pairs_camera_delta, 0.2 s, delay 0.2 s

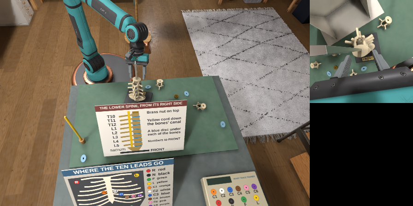R -92 -144 994, -4 84 54, -98 -13 13, 59. Base. Camera 989, 4 -53 -84

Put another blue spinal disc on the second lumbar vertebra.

position x=+12 y=-50 z=+5 rotation rx=-0.1 ry=+0.6 rz=+0.7 | base forward=+0 left=+0 turn_left=+0.0
